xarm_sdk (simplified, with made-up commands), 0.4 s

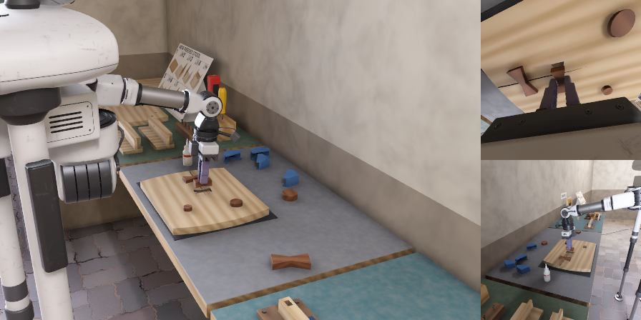R 690 280 915, -8 2 -100, -31 -95 0, 15. Base. Camera -74 -875 1535, 57 73 -38, 79 -61 2
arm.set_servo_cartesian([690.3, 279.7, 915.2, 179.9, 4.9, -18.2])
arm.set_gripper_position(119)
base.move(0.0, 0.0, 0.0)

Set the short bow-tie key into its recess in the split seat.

arm.set_servo_cartesian([690.6, 280.1, 909.1, 179.9, 4.9, -18.4])
arm.set_gripper_position(52)
base.move(0.0, 0.1, 0.0)
